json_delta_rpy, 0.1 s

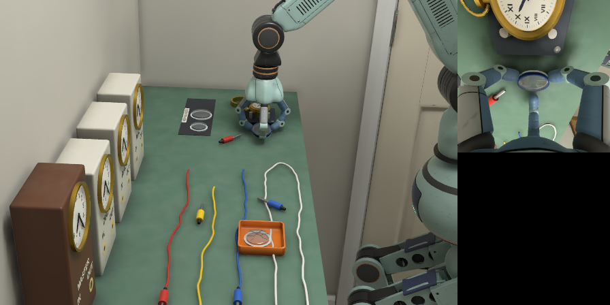R 429 119 6, 0 1 -100, -97 26 1, 48, tips 0 -34 135, 28 17 133, -26 15 132. Base. Camera 138 1488 678, 23 -86 -46, -96 -28 3

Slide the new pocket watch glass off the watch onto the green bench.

{"arm": {"position": {"x": -0.3, "y": 0.5, "z": -0.6}, "rotation": {"roll": -0.1, "pitch": -0.1, "yaw": 0.0}, "grip": 0.33}}
